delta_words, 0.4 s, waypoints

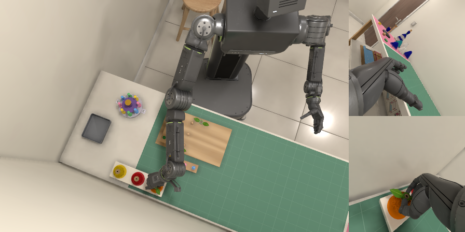R -111 1322 -50, -2 97 -26, -97 -8 -23, 7, tips 14 24 90, 15 52 92, 5 36 61, -8 34 54, -18 33 49. L 628 1307 241, -66 -10 -74, -74 -8 67, 81, tips 13 10 103, 18 -89 104, 3 -89 105, -11 -90 102, -24 -88 86. Base. Camera 1384, -2 98 21, 100 2 0

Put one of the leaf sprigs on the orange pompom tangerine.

R down 1 open 1t500498500i500502500m500500499r500500499l500500500 L right 0 B500500500
